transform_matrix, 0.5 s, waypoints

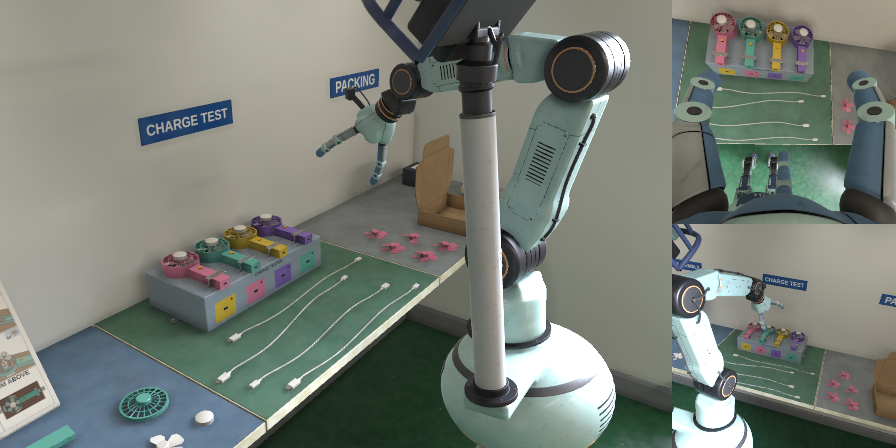R 378 -52 433, 68 -9 -73, -34 -92 -21, 142, tips 0 -82 147, 71 41 147, -71 41 147. Base. Camera -369 1011 796, 55 -74 -38, -80 -59 -1
matrix: 0.653 -0.340 0.676 0.378 -0.388 -0.918 -0.087 -0.052 0.650 -0.206 -0.731 0.433; gripper: 0.142; thumb: 0.000 -0.082 0.147; index: 0.071 0.041 0.147; middle: -0.071 0.041 0.147
base: 0.000 0.000 0.000

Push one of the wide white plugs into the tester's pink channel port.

matrix: 0.760 -0.123 0.638 0.397 -0.116 -0.992 -0.054 -0.037 0.640 -0.032 -0.768 0.416; gripper: 0.120; thumb: 0.000 -0.068 0.147; index: 0.057 0.033 0.147; middle: -0.057 0.033 0.147
